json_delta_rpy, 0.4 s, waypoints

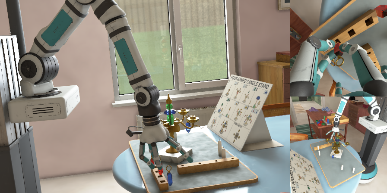R 478 -148 86, 10 2 -100, 98 14 10, 158, tips 0 -27 146, 13 -3 149, 69 95 129, -69 95 129, -13 -3 149. Base. Camera 434 -1369 543, 1 99 -17, 100 -3 -9

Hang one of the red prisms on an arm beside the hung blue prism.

{"arm": {"position": {"x": 30.5, "y": 19.2, "z": 20.0}, "rotation": {"roll": -1.2, "pitch": 1.4, "yaw": 20.0}, "thumb": {"thumb_x": 0.0, "thumb_y": 0.2, "thumb_z": -0.1}, "index": {"index_x": -11.2, "index_y": 1.8, "index_z": -5.4}, "middle": {"middle_x": -0.6, "middle_y": -0.9, "middle_z": 0.6}, "ring": {"ring_x": 0.4, "ring_y": -0.7, "ring_z": 0.5}, "little": {"little_x": 11.6, "little_y": 1.5, "little_z": -5.7}}, "base": {"forward": 0.1, "left": -0.6, "turn_left": 0.0}}
